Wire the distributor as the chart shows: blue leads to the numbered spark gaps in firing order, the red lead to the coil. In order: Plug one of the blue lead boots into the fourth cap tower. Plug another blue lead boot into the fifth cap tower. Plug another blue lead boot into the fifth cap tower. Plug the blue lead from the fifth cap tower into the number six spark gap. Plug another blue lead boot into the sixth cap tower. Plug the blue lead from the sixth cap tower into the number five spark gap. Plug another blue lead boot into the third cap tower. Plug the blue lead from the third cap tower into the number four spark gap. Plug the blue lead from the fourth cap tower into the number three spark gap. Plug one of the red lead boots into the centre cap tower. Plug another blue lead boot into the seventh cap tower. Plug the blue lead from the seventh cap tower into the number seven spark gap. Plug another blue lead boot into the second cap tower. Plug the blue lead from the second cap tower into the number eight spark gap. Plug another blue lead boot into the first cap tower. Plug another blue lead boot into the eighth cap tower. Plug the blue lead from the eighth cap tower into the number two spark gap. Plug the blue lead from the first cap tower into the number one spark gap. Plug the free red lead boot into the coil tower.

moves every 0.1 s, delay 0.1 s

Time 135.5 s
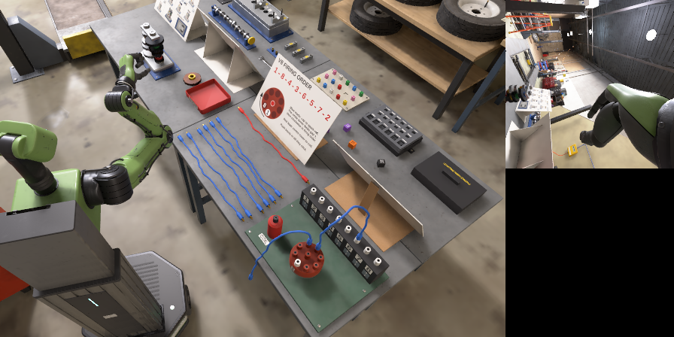C554 R402712519548542577458435563017t515524624i515569626m507543574r490540567e409773484

B473500495
R501498495 B458500490
B447500486
B442501485
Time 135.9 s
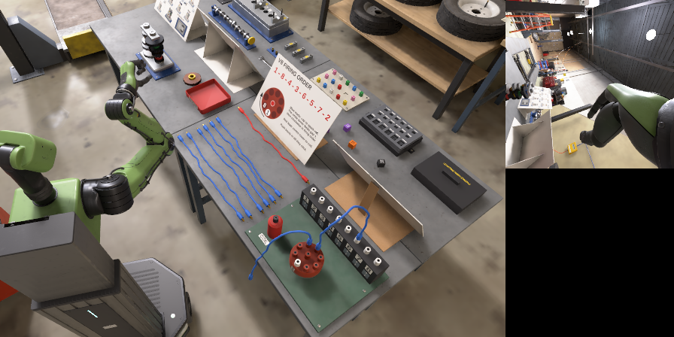C554 R406712506549543576458435564017t515524624i515569626m507543574r490540567e412773475

B442501486
B448501489
B458500492
B473500495
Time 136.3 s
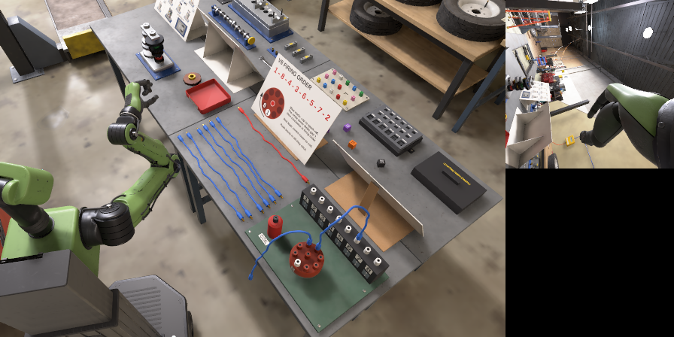C554 R417712479552542574461435565017t515524624i515569626m507543574r490540567e421773445

B488500497
hold
hold
hold
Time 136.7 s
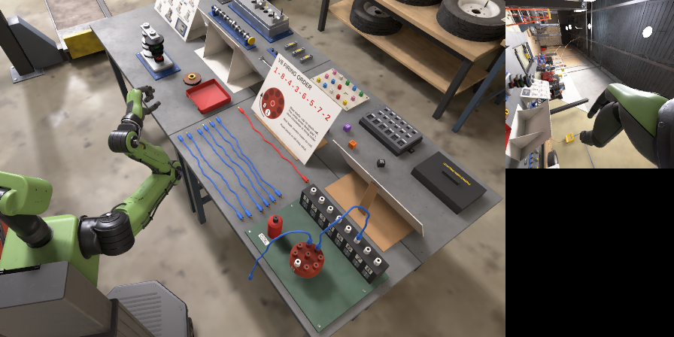C554 R418712476553543574461435565017t515524624i515569626m507543574r490540567e423773441

hold
hold
hold
hold
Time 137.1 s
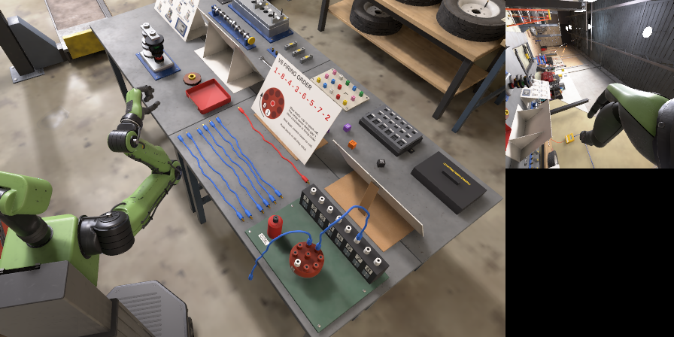C554 R418712476553542574461435565017t515524624i515569626m507543574r490540567e422773442

hold
hold
R513500493501504499500
R528501488501509497500
R545503488498515496500
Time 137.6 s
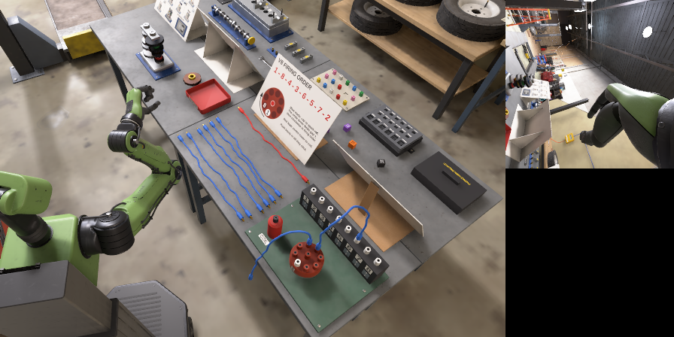C554 R421712475556541572463435566017t515524624i515569626m507543574r490540567e429772440

R555506493494518495500
R560511499490520497500
R562515504488521499500
R562520507487521502500
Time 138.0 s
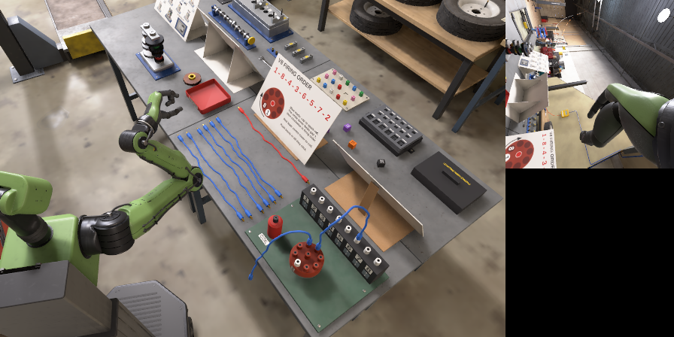C554 R444716472574544550479444580017t515524624i515569626m507543574r490540567e450770429

R561524508486520505500
R560527507487520507500
R559529505487520508500
R558532502488520508500
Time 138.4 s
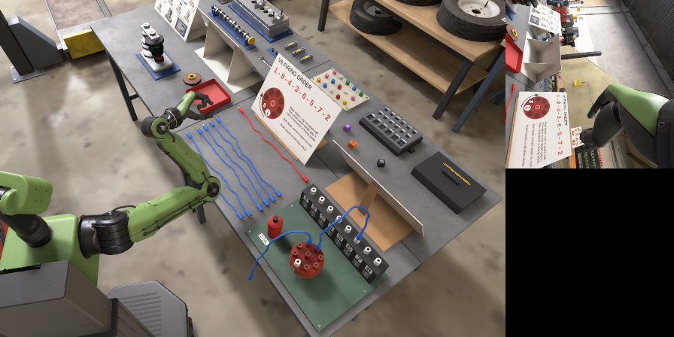C554 R470726474581557517508460591017t515524624i515569626m507543574r490540567e463767418

R556535500489520509500
R553539499491520508500
R550542497492519508500
R548546494492519506500
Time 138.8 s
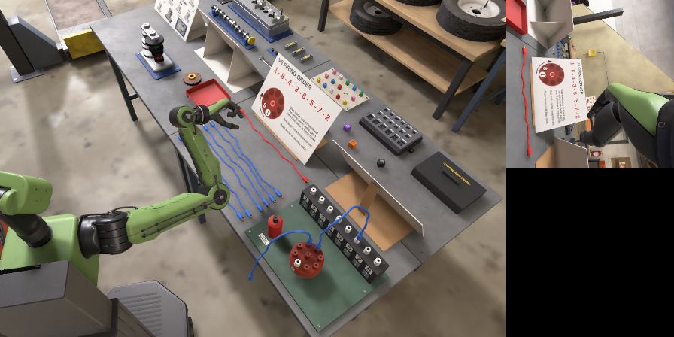C554 R493742472573566485539477589017t515524624i515569626m507543574r490540567e469765410

R545549491492518505500
R541552489492517504500
R537553486493516503500
R532556484494514501500
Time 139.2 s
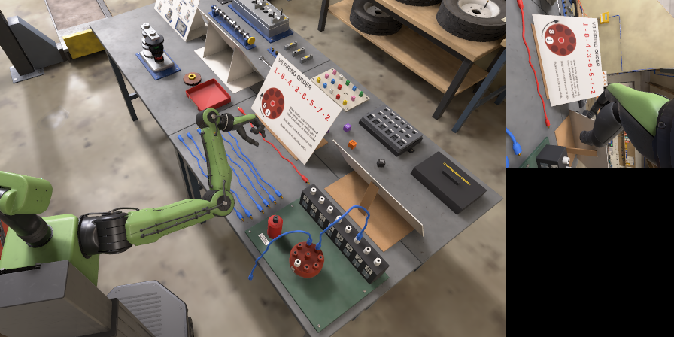C554 R509760468563568463559489580017t515524624i515569626m507543574r490540567e472766405

R528557482494513500500
R523558479494511500500
R518558478494510500500
R514557477495508499500
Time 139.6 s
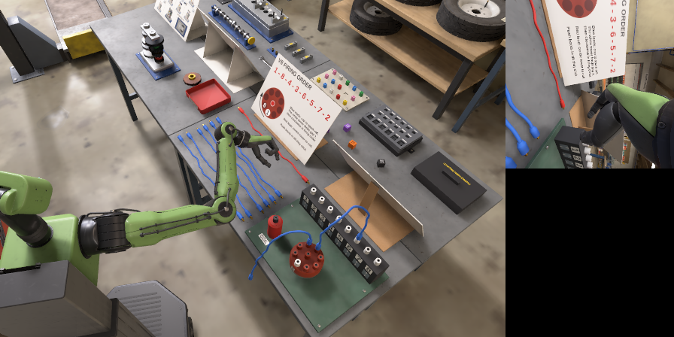C554 R522786458552564443575497566017t515524624i515569626m507543574r490540567e474772397

R511552478496506499500
R509543483497503499500
R507532488498501499500
R504517494
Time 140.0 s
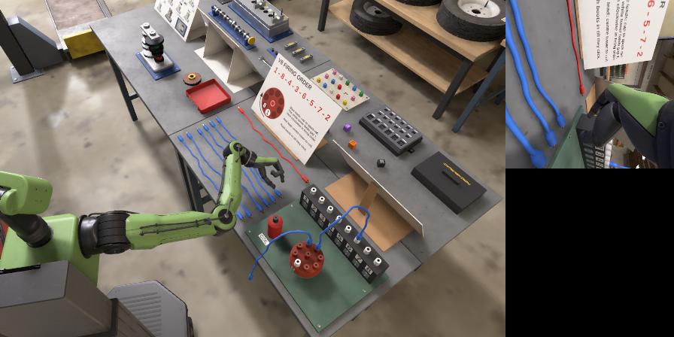C554 R526805450549560436580500560017t515524624i515569626m507543574r490540567e473776393

R501506498
hold
hold
hold
hold
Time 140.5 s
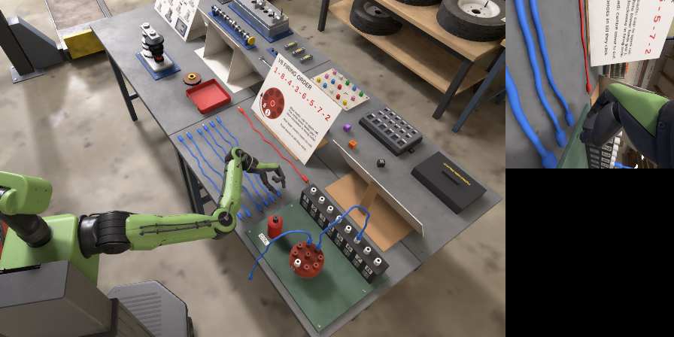C554 R528809449549559436580500560017t515524624i515569626m507543574r490540567e473777392

hold
R499505501500500501500t500501500i500498500
R499511501501500501500t501511498i501488497m500500498r500500498
R499514501502500501500t500503500i500496500m499500500r500500499
R500514501502500501500t501509498i501491498m500500499r500500499
R500511501502500501500t502521493i503480492m500500498r500500498
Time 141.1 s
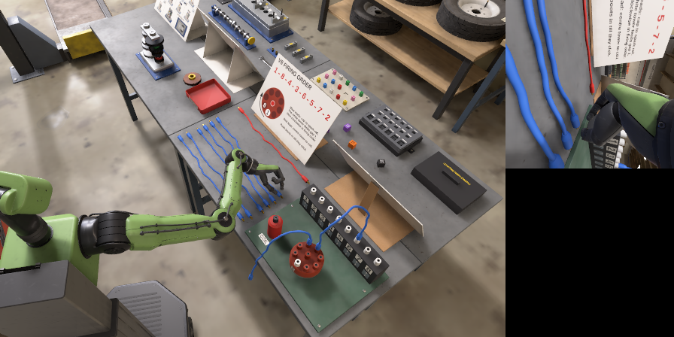C554 R527814449548561437580500561007t516530623i516562625m506543574r490540565e472779392

R500508501501500501500t500503499i500497499m500501500r500500501
R500506502501500501500t498491503i498511503m500500501
R501507502501500501500i498514504m500500502
R502507502501500501500t500491503
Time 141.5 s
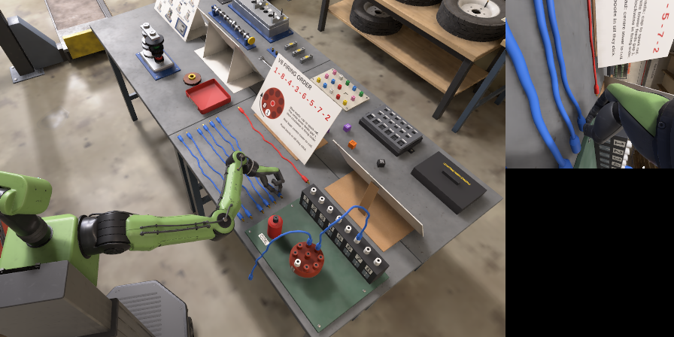C554 R527816450547563438580500561004t514533623i516561624m506544574r490540566e472780392

R502507501501500501500i500501500
R500503501t501500500i500499500
R499500500t501502499
Rt500507499i500497500
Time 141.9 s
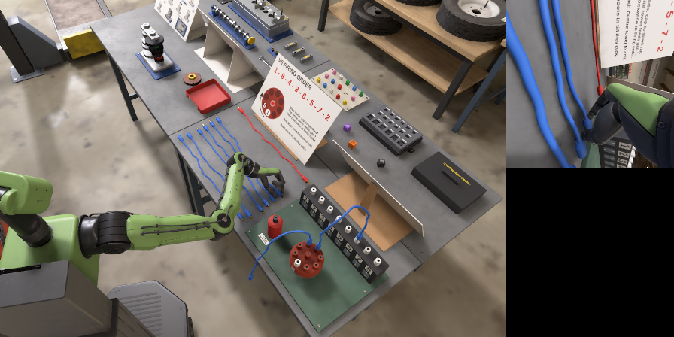C554 R528819450546564439580500560011t515527625i515564625m506543574r490540566e471781392

R499500499t500506500i500496500
Rt500504500i500495500
Rt500499500i500499500
R500500500t502514495i503485495m500500498r500500498
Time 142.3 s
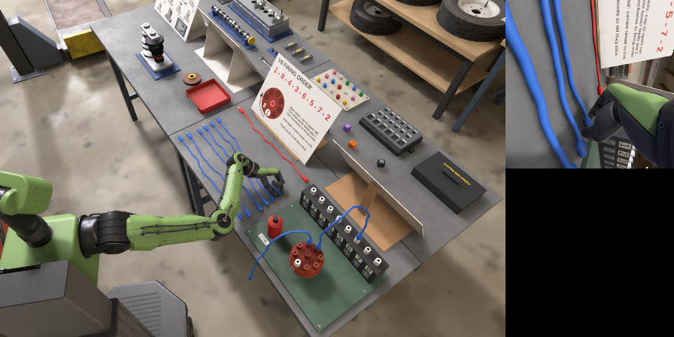C554 R528819450546564439580500561005t515533625i515562626m506543574r490540566e471781392

Rt504530487i506471486m500500497r500500497
Rt506540479i508463478m500500497
Rt505538479m500500497r500500497
Rt505539479i508463478m500500497r500500497
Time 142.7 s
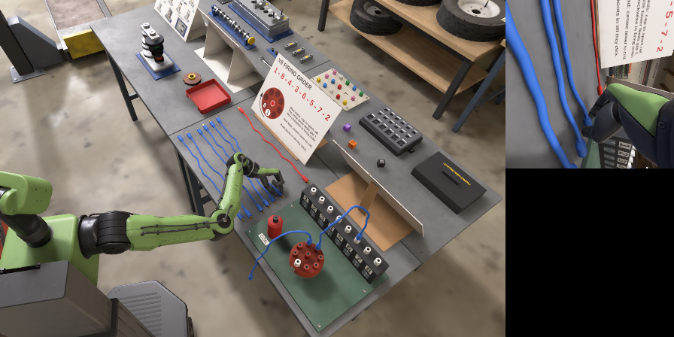C554 R528819450546564439580500561002t515535624i516560625m506544572r490540564e471781392

Rm500500497
Rt504532485i506468484m500500497r500500497
R500497500t503524490i504475489m500500497
R499485501499500499500t502517494i503482493m500500497r500501497
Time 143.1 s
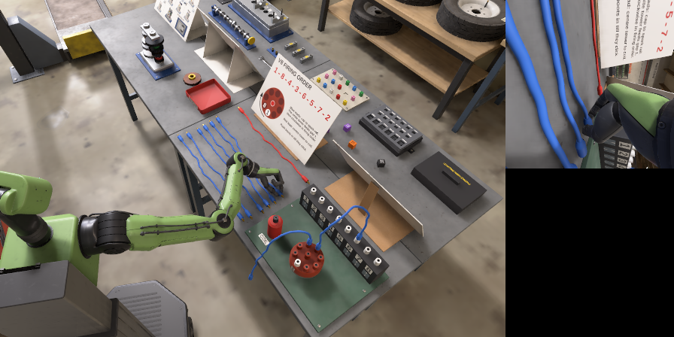C554 R528819450546564439580500560002t515535624i516560625m507544568r490540560e471781392

R497470504498500499500m500500497r500501497
R494455512498501502500t503517494m500500497
R492446518500501506500
R495440520501502511500m500501498r500501499
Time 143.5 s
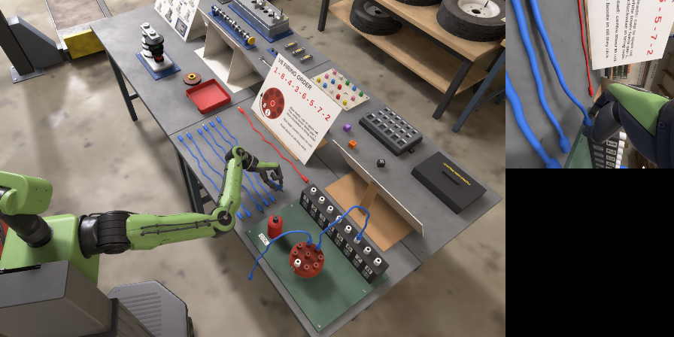C554 R526808452546563438580501560003t514534624i516560625m507544564r490541557e472778395

R500438515501502515500t504522492i503478491r500502499
R508440505501502519500t504526489i504474488
R513444492502503521500t505530486i506471486
R518449478504505523500t505534484i507467483
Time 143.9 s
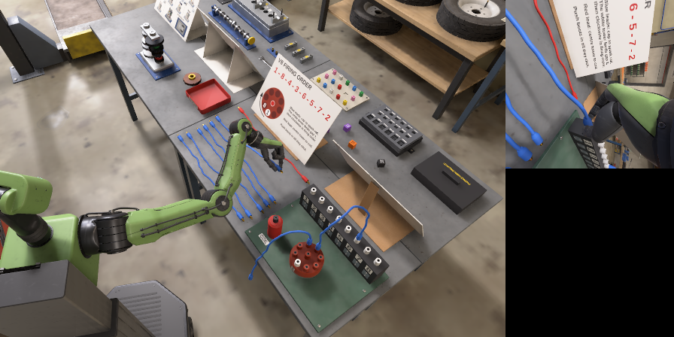C554 R526783458530572438579517558003t515534624i516560625m507545562r490543555e470767408

R520455465506506523500t506537481i507464480
R522461455508507520500t506538479i508463478
R521467448509507517500
R521473443509507514500
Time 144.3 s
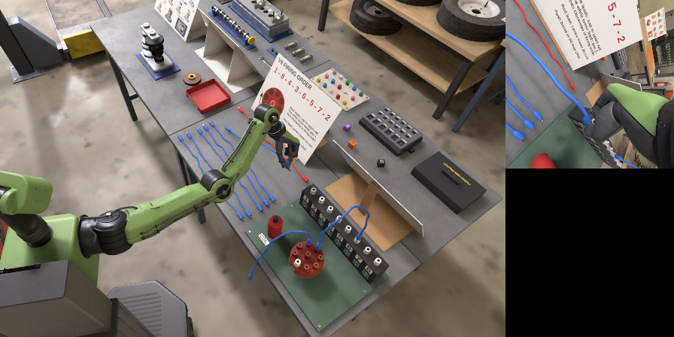C554 R533765445500582443575538554002t515536624i516560625m507545562r490543555e473748411

R520477441509507511500
R519480440509507508500
R518482440508506505500
R517482440508506502500t505533483i507465481
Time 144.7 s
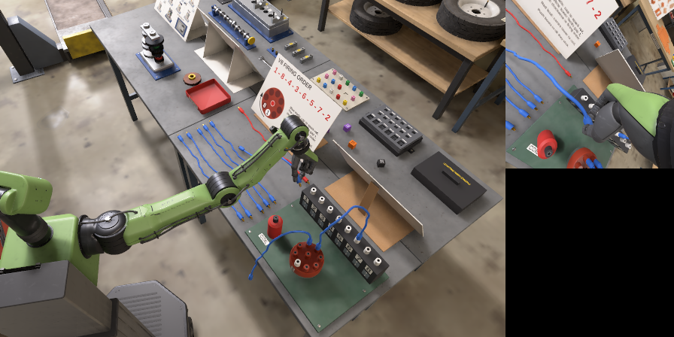C554 R541755422480587455573544552002t515536623i516561625m507545562r490543555e479737399

R516482439509506500500t504527488i506471486
R515481439509505497500t503519493i504478491m500501499r500501499
R514480439510505494500t502516494i503481493
R513483438513508493500t502517494
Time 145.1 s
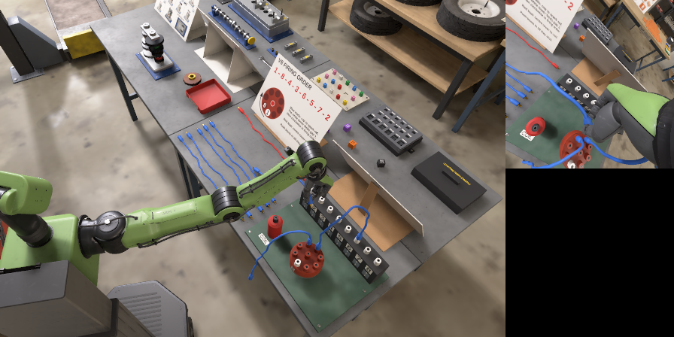C554 R547748397476592469577537551003t516535624i516560625m507545562r490544555e484734383

R511491437517510494500m500500501r500499501
R510506438522512497500
R507520444526513500500t503520493i504479492
R504533460528510503500t503525490i505475489
